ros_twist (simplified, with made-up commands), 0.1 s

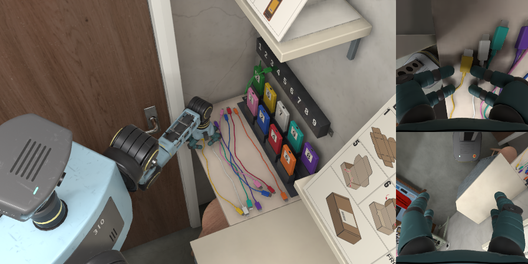R 330 -81 565, 0 0 -100, 0 100 0, 112, tips 19 -66 131, 19 66 131, -19 66 131, -19 -66 131. L 25 610 -6, -1 2 -100, 65 76 1, 22, tips 19 19 109, 19 -19 109, -19 -19 109, -19 19 109. Base. Camera 502 -124 1240, -34 50 -80, 87 49 -6

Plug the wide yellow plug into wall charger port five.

right_twist: {linear: {x: 0.000, y: -0.004, z: 0.000}, angular: {x: 0.00, y: 0.00, z: 0.00}}
right_gripper: {position: 0.112}
right_thumb: {thumb_x: 0.000, thumb_y: 0.000, thumb_z: 0.000}
right_index: {index_x: 0.000, index_y: 0.000, index_z: 0.000}
right_middle: {middle_x: 0.000, middle_y: 0.000, middle_z: 0.000}
right_ring: {ring_x: 0.000, ring_y: 0.000, ring_z: 0.000}
left_twist: {linear: {x: -0.005, y: 0.001, z: -0.009}, angular: {x: 0.00, y: 0.00, z: 0.00}}
left_gripper: {position: 0.022}
left_thumb: {thumb_x: 0.000, thumb_y: 0.000, thumb_z: 0.000}
left_index: {index_x: 0.000, index_y: 0.000, index_z: 0.000}
left_middle: {middle_x: 0.000, middle_y: 0.000, middle_z: 0.000}
left_ring: {ring_x: 0.000, ring_y: 0.000, ring_z: 0.000}
cmd_vel: {linear: {x: 0.000, y: 0.000}, angular: {z: 0.00}}
